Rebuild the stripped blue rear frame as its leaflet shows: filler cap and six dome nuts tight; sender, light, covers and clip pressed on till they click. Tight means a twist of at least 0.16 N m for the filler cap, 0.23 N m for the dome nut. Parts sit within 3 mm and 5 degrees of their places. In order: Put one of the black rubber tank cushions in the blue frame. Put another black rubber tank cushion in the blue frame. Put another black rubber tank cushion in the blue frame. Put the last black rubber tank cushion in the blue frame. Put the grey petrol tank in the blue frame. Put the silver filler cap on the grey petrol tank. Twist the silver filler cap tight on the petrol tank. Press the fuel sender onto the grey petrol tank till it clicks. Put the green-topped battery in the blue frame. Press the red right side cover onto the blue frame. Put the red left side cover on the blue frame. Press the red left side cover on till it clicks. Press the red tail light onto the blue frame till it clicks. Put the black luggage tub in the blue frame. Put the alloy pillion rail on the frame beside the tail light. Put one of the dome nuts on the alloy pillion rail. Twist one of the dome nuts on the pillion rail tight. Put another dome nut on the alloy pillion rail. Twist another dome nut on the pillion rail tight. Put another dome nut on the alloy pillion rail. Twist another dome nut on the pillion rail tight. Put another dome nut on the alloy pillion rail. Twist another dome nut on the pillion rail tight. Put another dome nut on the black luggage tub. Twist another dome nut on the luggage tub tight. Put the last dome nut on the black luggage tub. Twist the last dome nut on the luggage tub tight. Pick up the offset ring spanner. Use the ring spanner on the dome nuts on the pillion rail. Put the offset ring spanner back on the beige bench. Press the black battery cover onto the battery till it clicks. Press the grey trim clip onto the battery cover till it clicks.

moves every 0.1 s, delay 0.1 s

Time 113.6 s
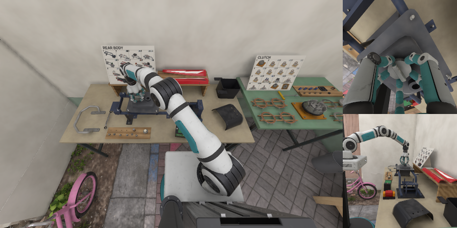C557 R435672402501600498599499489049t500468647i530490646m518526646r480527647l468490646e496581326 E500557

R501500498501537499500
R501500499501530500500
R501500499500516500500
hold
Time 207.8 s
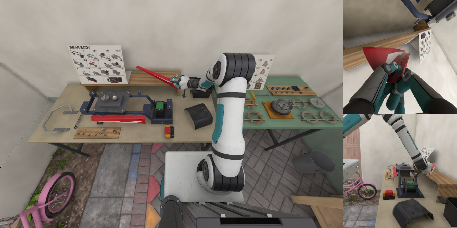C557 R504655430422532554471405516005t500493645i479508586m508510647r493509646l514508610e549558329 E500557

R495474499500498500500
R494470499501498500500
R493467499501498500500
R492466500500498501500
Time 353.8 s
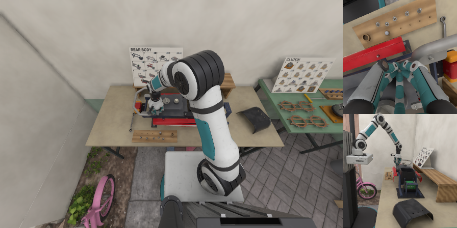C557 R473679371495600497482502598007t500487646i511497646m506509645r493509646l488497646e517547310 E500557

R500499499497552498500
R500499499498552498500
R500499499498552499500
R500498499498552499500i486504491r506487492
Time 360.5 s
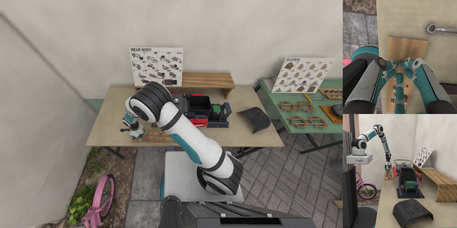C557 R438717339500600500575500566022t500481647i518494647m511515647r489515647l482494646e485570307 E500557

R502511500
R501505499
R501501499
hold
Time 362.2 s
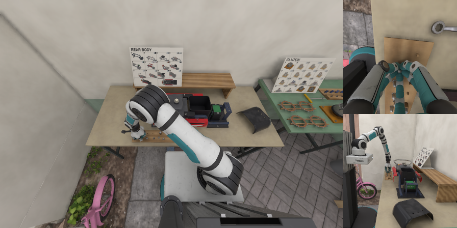C557 R438721339500600500575500566007t500488647i511497647m507509646r493509647l489497646e484573307 E500557

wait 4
R500500499
hold
hold
R501485501500499500500
R502469502500497500500
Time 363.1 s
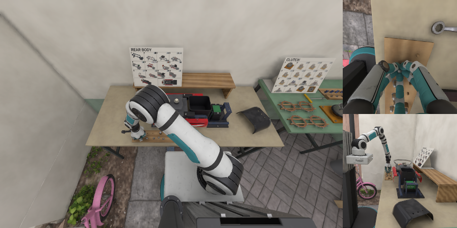C557 R438719340500600500575500566007t500488647i511497646m507509646r493509647l489497646e485571307 E500557

R503453504501494500500i484503491m492488491r509487491l514503491
R504445505501492500500
R505439507500489500500
R506437509500487500500
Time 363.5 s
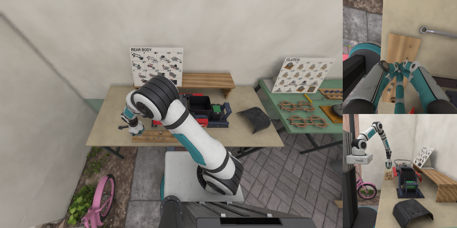C557 R439700342499600501568500573007t500488647i511496647m507509646r493509647l489496646e491561304 E500557

R506437510500487500500
R505436509500487500500
R506436509500487499500
R506437510500486499500
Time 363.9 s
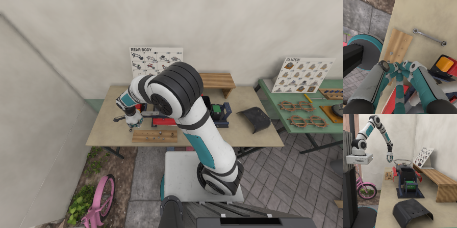C557 R441674346499600501553500585007t500488647i511496647m507509646r493509647l489496646e503548297 E500557

R506440510500485500500
R507445511500484500500
R509456515500479500500
R511469519500474499500
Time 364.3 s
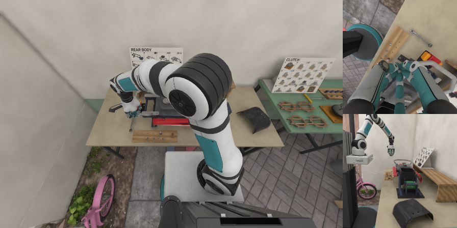C557 R443649351498600501532499595007t500488647i511496647m507509646r493509647l489496646e513540292 E500557

R512483524501469499500
R514493527501465500500
R515498528501462500500
R515498528501461500500t500512493i484504490m493488492l514503492
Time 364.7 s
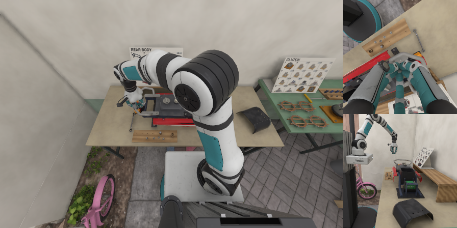C557 R449643361498600501484499599007t500488647i511496647m507509646r493509647l489496646e516539293 E500557

R516499528501461500500
R516499528502461500500
R516499528502461500500
R515499528502461500500
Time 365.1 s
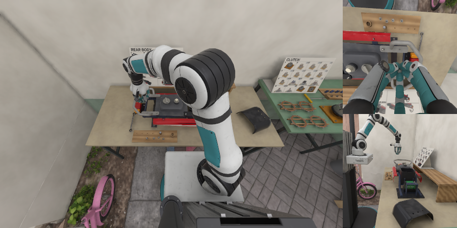C557 R456643375497600502428497569007t500488647i511496647m507509646r493509647l489496646e517542300 E500557

R515502528502461500500
R515505528502461499500
R515509528502461499500
R514513528503461500500
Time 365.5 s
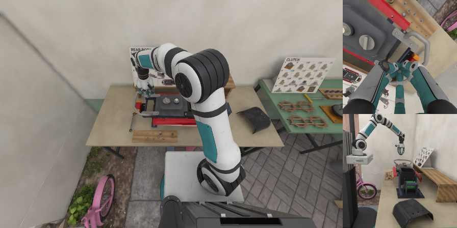C557 R462645388497600502402497519007t500488647i511496647m507509646r493509647l489496646e517546307 E500557

R515516529503461500500
R515517528502461500500
R514518529502461500500
R514518529503461499500
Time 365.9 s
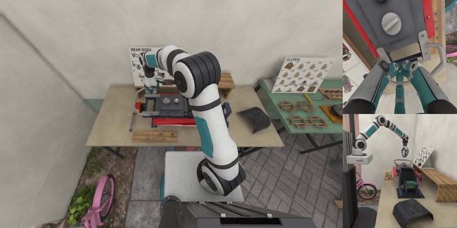C557 R467652399496600502405497469007t500488647i511496647m507509646r493509647l489496646e517550314 E500557

R514518528503462499500
R514517527503463500500
R512517523503468500500m494488492r508487491l514502492
R509516518502475500500
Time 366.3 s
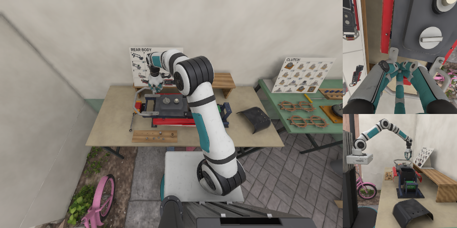C557 R473660411495600503436499423007t500488647i511496647m507509646r493509647l489496646e517558323 E500557

R506516511502484500500
R504514506501492500500
R502511501501497500500
R500508500
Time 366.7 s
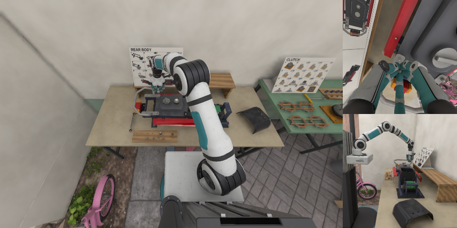C557 R474667416495600503453500412007t500488647i511496647m507509646r493509647l489496646e517564328 E500557

hold
R501501499
hold
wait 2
R500507499
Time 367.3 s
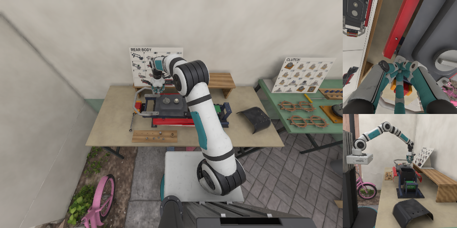C557 R474669416495600504453501412007t500488647i511496647m507509646r493509647l489496646e517565328 E500557

R500515499
R500515499t500513492i483503490r508488492l514503492
R501509499
R501504499
